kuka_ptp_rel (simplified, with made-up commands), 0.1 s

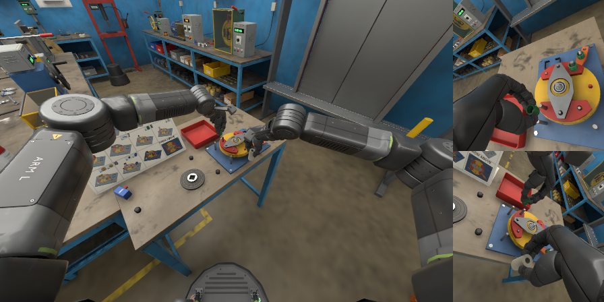R joints 83 43 -82 111 59 -68 49, 488 -102 161, 0 1 -100, 92 40 0, 16, tips 15 31 124, 23 61 125, 6 62 126, -10 43 56, -22 42 51. L joints 97 16 -106 66 80 -48 38, 634 29 148, -1 0 -100, -93 36 1, 12, tips 15 -33 124, 23 -60 126, 7 -60 125, -10 -43 56, -22 -42 51. Torso joints 383. Base. Head 0 45. Camera 76 -1 577, 70 0 -71, 0 -100 0

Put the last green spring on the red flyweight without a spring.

R: GRIP(0.5)
L: PTP_REL {A1 -0.87, A2 -0.99, A3 0.19, A4 -1.79, A5 0.04, A6 0.36, A7 -0.74}
L: GRIP(0.3)
